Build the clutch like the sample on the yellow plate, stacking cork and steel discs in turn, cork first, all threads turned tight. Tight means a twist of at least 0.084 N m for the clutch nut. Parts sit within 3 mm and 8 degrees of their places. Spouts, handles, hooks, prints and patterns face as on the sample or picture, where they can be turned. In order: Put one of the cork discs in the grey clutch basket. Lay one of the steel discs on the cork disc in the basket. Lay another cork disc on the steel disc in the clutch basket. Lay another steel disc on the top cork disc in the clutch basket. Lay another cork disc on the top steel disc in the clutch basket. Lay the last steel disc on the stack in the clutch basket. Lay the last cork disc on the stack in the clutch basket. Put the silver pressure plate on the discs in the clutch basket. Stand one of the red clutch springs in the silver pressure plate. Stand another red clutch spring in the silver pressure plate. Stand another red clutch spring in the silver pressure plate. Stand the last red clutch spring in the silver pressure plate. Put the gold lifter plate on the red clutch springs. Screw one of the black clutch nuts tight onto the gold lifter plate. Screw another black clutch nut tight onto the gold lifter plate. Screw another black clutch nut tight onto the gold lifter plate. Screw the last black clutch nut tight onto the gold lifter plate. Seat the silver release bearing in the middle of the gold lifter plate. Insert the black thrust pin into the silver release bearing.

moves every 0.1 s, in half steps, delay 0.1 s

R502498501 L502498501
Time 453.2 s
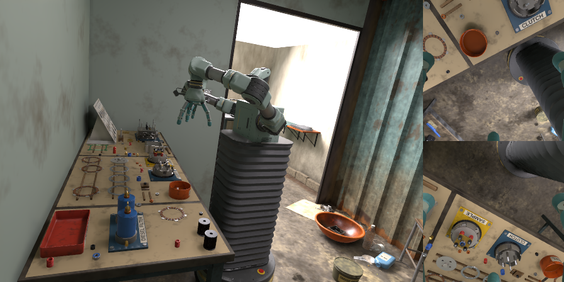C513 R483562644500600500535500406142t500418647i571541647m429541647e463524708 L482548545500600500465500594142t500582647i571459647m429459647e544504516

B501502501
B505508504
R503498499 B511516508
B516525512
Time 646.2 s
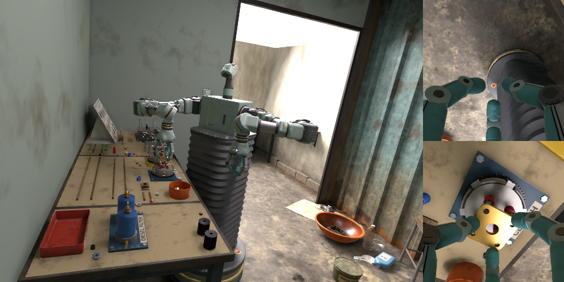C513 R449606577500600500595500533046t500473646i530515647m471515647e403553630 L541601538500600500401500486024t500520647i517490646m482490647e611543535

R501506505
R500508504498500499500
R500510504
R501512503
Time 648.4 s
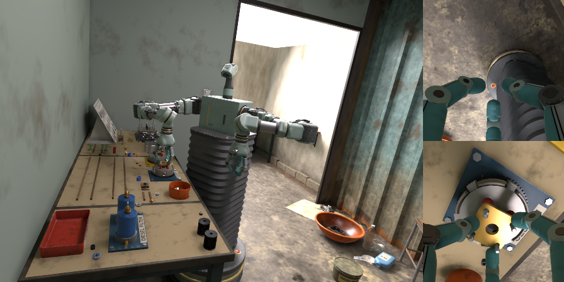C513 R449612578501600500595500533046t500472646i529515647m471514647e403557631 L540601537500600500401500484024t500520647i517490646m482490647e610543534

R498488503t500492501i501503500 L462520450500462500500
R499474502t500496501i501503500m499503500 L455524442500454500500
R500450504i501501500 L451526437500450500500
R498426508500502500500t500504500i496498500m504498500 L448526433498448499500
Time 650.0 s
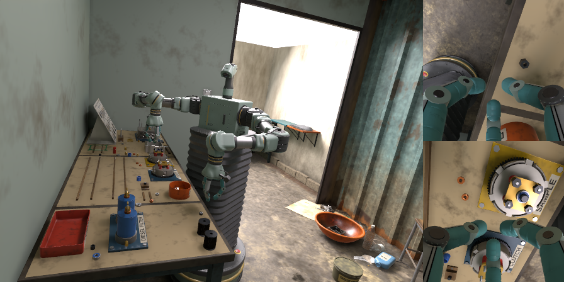C513 R423597618501600500600499506019t500482646i515509645m485509646e388548682 L510618497500600501464500407024t500520647i517490646m482490647e574555524

R457520572500514500500i502501501m498501501 L468516456500466500500
R471514550 L478512469500476500500
R486506529t500499500
hold
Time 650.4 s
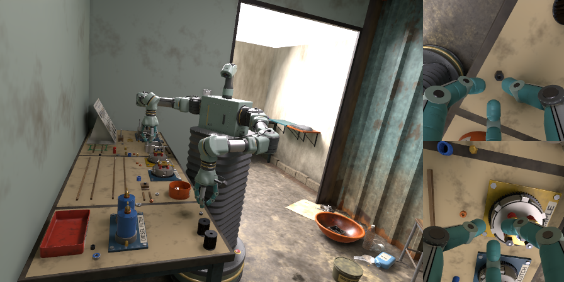C513 R416600629501600500600499498022t500481647i517510646m483509647e389549693 L505621491500600501481501402024t500520647i517490646m482490647e567556524

L501498498
hold
hold
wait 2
R502498501
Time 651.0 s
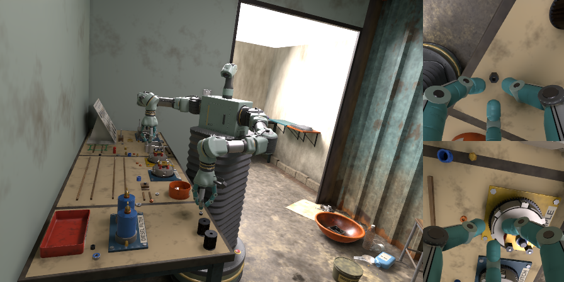C513 R415601630501600500600499498023t500480647i517510647m483510647e390549696 L504621489500600500483500401024t500520647i517490646m482490647e566557524

hold
R503498499
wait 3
L501506503
L500518500
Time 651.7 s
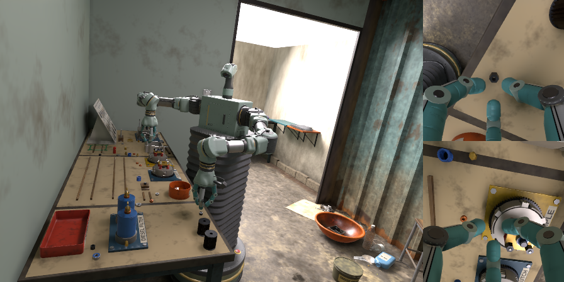C513 R415601630501600500600499498023t500480647i517510647m483510647e390549695 L504622489500600500483500401024t500520647i517490646m482490647e566557524

L500534500499502502500
L500544500
L502544501
L503536502
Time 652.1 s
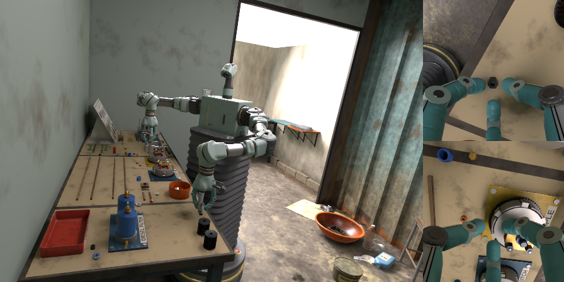C513 R415601630501600500600499498023t500480647i517510647m483510647e390549695 L504628489500600500482500402024t500520647i517490646m482490647e565560525

L502522501
hold
hold
Lt500495500i497502500m504502500
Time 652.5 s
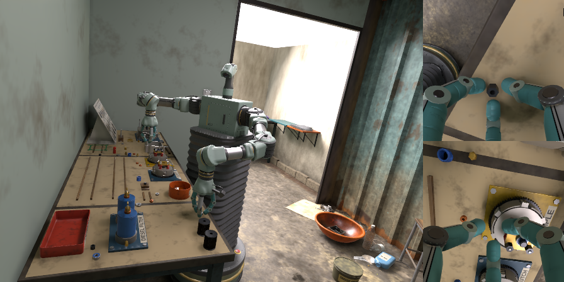C513 R415601630501600500600499498023t500480647i517510647m483510647e390549695 L504630489499600500482500402023t500520647i517490646m483490647e565562525

Li496503500m505503500
L503502502t500494500
Lt500495500i496503500m505503500
Lt500495500i496502500m504503500
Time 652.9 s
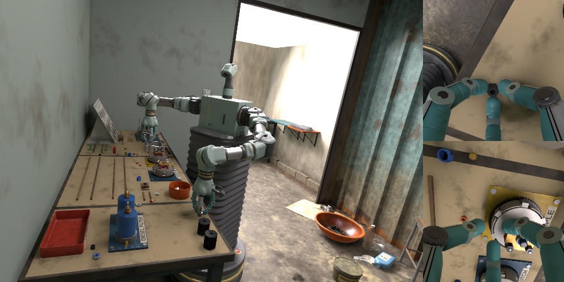C513 R415601630501600500600499498023t500480647i517510647m483510647e390549695 L504630489499600500482500402013t500514647i513493647m487492647e565562525

Lt500499499i499500499m501501499
Lt500496497i494503496m506504496
Lt500492495i490506493m511506493
Lt500489495i487508493m513507493
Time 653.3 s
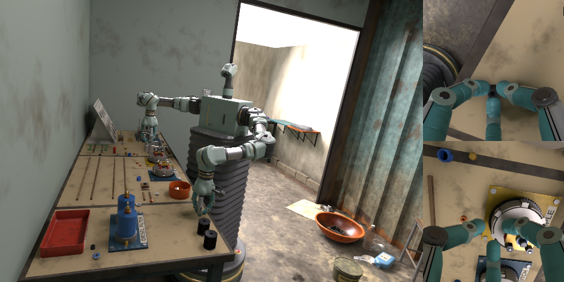C513 R415601630501600500600499498023t500480647i517510647m483510647e390549695 L504630489499600500482500402009t500512646i511494645m489494646e565562525

hold
Li488507494
Lm512507493
hold
hold
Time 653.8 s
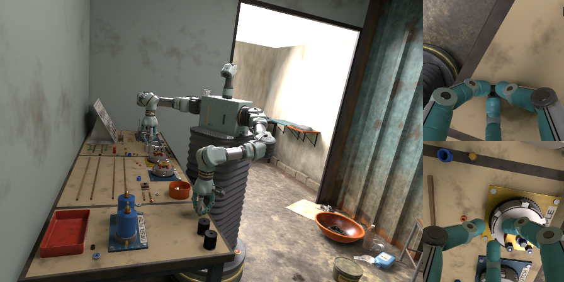C513 R415601630501600500600499498023t500480647i517510647m483510647e390549695 L504630489499600500482500402008t500511646i511494646m489494646e565562525

L503490502
L503478502
L503454502
L500430504
L494410519500494500500
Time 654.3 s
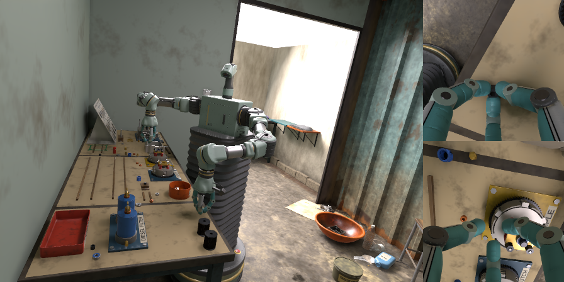C513 R415601630501600500600499498023t500480646i517510647m483510647e390549695 L504626489500600500482500402008t500511646i511494646m490494646e566559524

L482400536500488500500
L466402563500478500500
L454408584500468500500
L443420603500462500500
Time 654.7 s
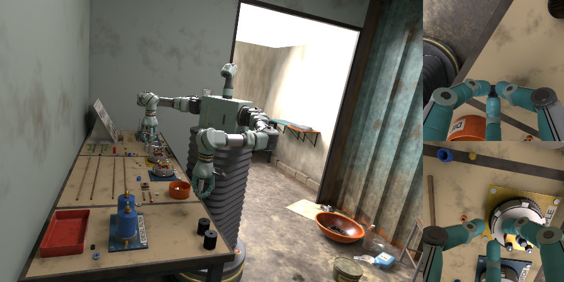C513 R415601630501600500600499498023t500480646i517510647m483510647e390549695 L500611497499600500492500400008t500511646i511494646m490494646e566551524

L436428611500458500500
L434440619501454498500
L432446623501452498500
L431454624500452500500
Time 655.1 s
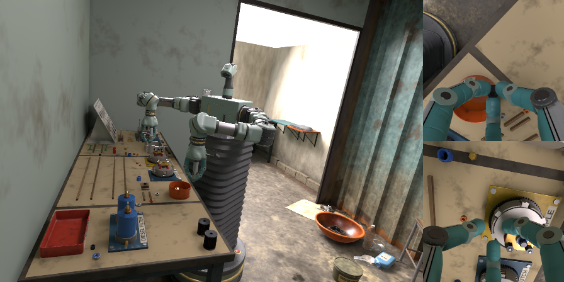C513 R415601630501600500600499498023t500480647i517510647m483510647e390549695 L489601514500600499515499401008t500511646i511494646m490494646e559548524

L430460626500452500500
L429466628502452501500
L429472628502450501500
L429478628502450501500
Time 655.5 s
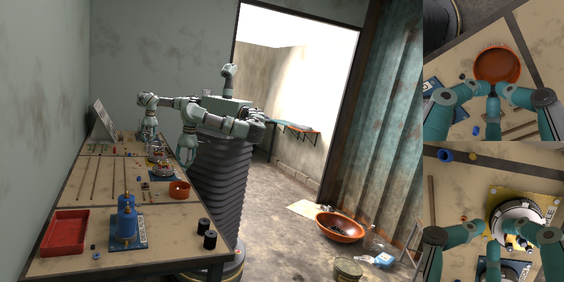C513 R415601630501600500600499498023t500480647i517510647m483510647e390549695 L478595534500600499540499408008t500511646i511494646m490494646e547548526

L429484628502450501500
L429490628500450500500
L429498628500450500500
L430508626500452500500e395522551
